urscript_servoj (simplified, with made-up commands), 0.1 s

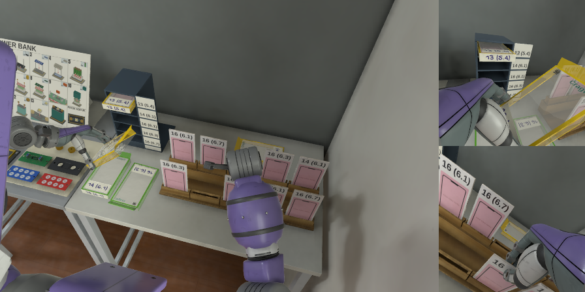R joints 52 43 -17 106 39 -87 24, 537 -286 153, 0 0 -100, 100 -1 0, 1, tips 15 37 124, 23 52 126, 6 52 125, -10 41 63. L joints 105 61 -107 103 89 -18 50, 532 144 144, -4 -66 -75, -100 6 0, 91, tips 15 9 124, 21 -97 126, 4 -97 126, -12 -97 122. Torso joints 486. Base. Camera -6 -326 857, 68 13 -72, 23 -97 5
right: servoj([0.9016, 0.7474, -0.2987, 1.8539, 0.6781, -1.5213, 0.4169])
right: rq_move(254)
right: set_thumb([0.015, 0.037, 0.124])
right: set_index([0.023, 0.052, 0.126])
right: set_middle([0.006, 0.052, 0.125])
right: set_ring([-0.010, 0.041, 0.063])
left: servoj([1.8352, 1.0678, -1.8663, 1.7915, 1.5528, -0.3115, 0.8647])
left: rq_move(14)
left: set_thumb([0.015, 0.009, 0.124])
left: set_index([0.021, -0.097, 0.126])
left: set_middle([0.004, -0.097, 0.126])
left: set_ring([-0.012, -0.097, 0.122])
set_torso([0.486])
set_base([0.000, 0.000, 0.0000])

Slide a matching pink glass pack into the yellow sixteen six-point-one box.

right: servoj([0.9587, 0.7536, -0.2864, 1.8751, 0.7173, -1.5811, 0.4140])
right: rq_move(255)
right: set_thumb([0.016, 0.046, 0.121])
right: set_index([0.022, 0.047, 0.124])
right: set_middle([0.006, 0.049, 0.123])
right: set_ring([-0.010, 0.041, 0.060])
left: rq_move(54)
left: set_thumb([0.013, -0.029, 0.127])
left: set_index([0.021, -0.074, 0.127])
left: set_middle([0.004, -0.083, 0.125])
left: set_ring([-0.012, -0.089, 0.123])
set_base([0.000, 0.000, -0.0003])
